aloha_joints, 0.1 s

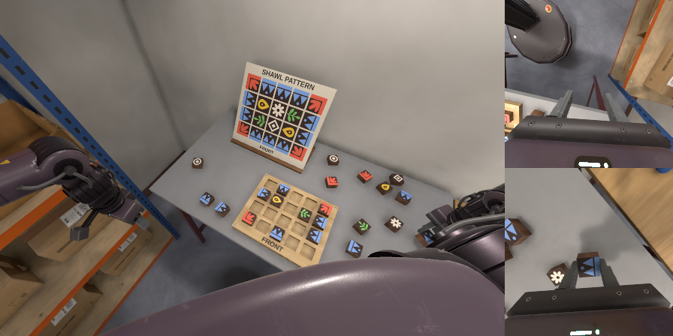R joints -11 112 -68 97 -10 14 3, 159 -618 859, 0 -1 -100, -100 -5 0, 39. L joints 88 55 -105 107 -75 -6 106, 434 242 944, 0 0 -100, 59 80 0, 60. Torso joints 816. Base. Camera 124 -23 1517, 56 -17 -81, -28 -96 0
[1.533, 0.951, -1.825, 1.873, -1.303, -0.106, 1.845, 0.54, -0.185, 1.950, -1.190, 1.686, -0.170, 0.251, 0.050, 0.35, 0.816, 0.000, 0.000, 0.000]

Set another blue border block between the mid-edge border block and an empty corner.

[1.533, 0.951, -1.825, 1.873, -1.303, -0.106, 1.845, 0.54, -0.146, 2.018, -1.171, 1.833, -0.218, 0.183, 0.159, 0.26, 0.816, 0.000, 0.000, 0.000]
